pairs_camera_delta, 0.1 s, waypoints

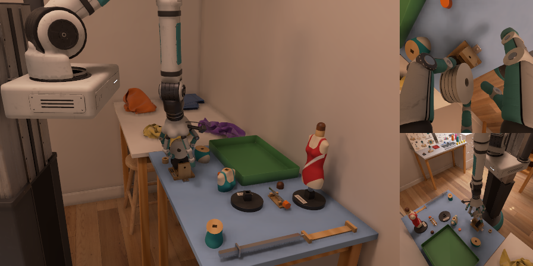R -76 62 1194, 5 79 61, -97 19 -17, 65, tips 0 -42 147, 89 -29 145, 21 29 145, -25 36 146, -94 -31 143. Base. Camera 615, 2 -93 -36

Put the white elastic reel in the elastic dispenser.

position x=+10 y=+3 z=+11 rotation rx=+2.1 ry=-10.7 rz=-6.2 grip=-15 thumb thumb_x=+0 thumb_y=+5 thumb_z=-1 index index_x=+0 index_y=+0 index_z=+0 middle middle_x=+0 middle_y=+0 middle_z=+0 ring ring_x=+3 ring_y=-8 ring_z=-2 little little_x=+0 little_y=+0 little_z=+0 | base forward=+0 left=+0 turn_left=+0.0
